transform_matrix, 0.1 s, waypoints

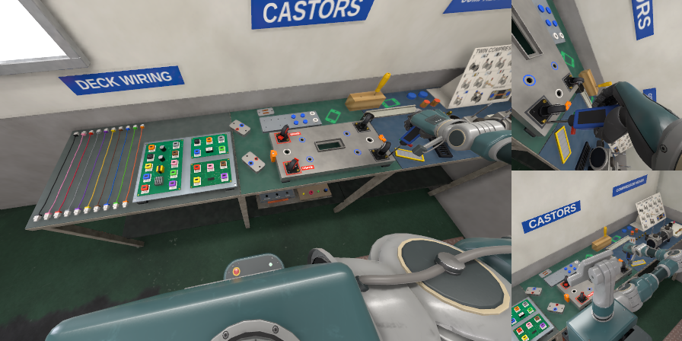R 458 -685 227, 24 -49 -84, 97 16 18, 34, tips -2 20 122, 21 65 124, 5 72 125, -11 78 122, -26 87 109. Base. Head -10 60. Camera 118 -19 717, 49 -8 -87, -17 -98 0
matrix: -0.049 0.970 0.237 0.458 0.858 0.162 -0.488 -0.685 -0.512 0.179 -0.840 0.227; gripper: 0.034; thumb: -0.002 0.020 0.122; index: 0.021 0.065 0.124; middle: 0.005 0.072 0.125; ring: -0.011 0.078 0.122; little: -0.026 0.087 0.109
base: 0.000 0.000 0.000
head: -0.175 1.046

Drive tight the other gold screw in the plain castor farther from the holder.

matrix: -0.055 0.969 0.243 0.458 0.859 0.170 -0.483 -0.684 -0.509 0.182 -0.841 0.225; gripper: 0.019; thumb: 0.006 0.062 0.107; index: 0.021 0.048 0.118; middle: 0.004 0.059 0.122; ring: -0.011 0.072 0.121; little: -0.026 0.082 0.110
base: 0.000 0.000 -0.001
head: -0.173 1.045
